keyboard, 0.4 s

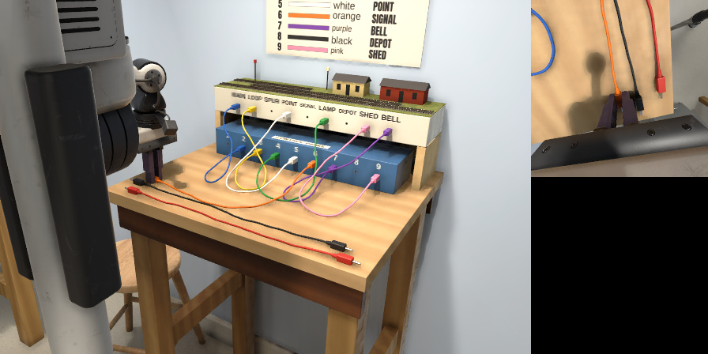R -247 393 946, -1 100 0, -57 -1 -82, 11. Base. Camera 407, 0 38 92, 100 -1 0

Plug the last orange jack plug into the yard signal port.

> d4 r40 w1 e4 x11
